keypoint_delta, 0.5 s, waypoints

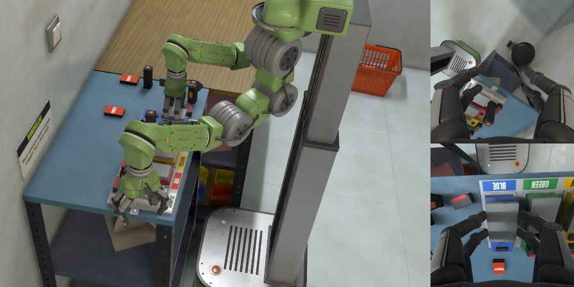R -40 1157 1428, 0 100 0, -16 0 -99, 48, tips 19 -32 146, 18 32 146, -18 32 146, -18 -32 146. L -99 1061 896, 0 100 0, -89 0 -46, 76, tips 18 46 146, 18 -46 147, -18 -46 147, -18 46 147. Base. Camera 1226, 6 67 74, 100 -9 0

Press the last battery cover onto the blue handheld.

R499502502497501484502500513t500520494i500472491m500471491r500528491 L500500500495501498503500502i500499500m500499500r500500500 B500500500
